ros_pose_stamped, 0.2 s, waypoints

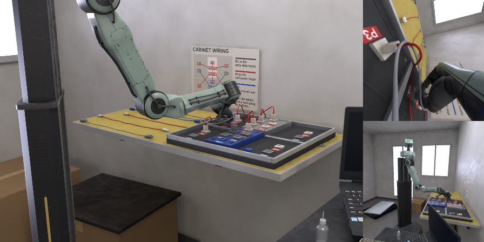R 603 392 58, 51 47 -72, -51 84 19, 6, tips 11 39 148, 23 73 151, 9 54 76, -14 52 67. Base. Camera 111 -1481 531, 15 96 -24, 99 -16 -2
pose: {position: {x: 0.6025, y: 0.3921, z: 0.0583}, orientation: {x: -0.215, y: 0.903, z: 0.180, w: 0.324}}
gripper: {position: 0.0060}
thumb: {thumb_x: 0.0113, thumb_y: 0.0385, thumb_z: 0.1482}
index: {index_x: 0.0228, index_y: 0.0733, index_z: 0.1511}
middle: {middle_x: 0.0086, middle_y: 0.0539, middle_z: 0.0756}
ring: {ring_x: -0.0140, ring_y: 0.0517, ring_z: 0.0671}
base: {forward: 0.0000, left: 0.0000, turn_left: 0.000}

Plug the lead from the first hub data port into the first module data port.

pose: {position: {x: 0.6036, y: 0.3920, z: 0.0572}, orientation: {x: -0.215, y: 0.903, z: 0.180, w: 0.325}}
gripper: {position: 0.0000}
thumb: {thumb_x: 0.0213, thumb_y: 0.0645, thumb_z: 0.1392}
index: {index_x: 0.0258, index_y: 0.0453, index_z: 0.1401}
middle: {middle_x: 0.0086, middle_y: 0.0549, middle_z: 0.0736}
ring: {ring_x: -0.0140, ring_y: 0.0527, ring_z: 0.0650}
base: {forward: -0.0001, left: 0.0000, turn_left: 0.000}
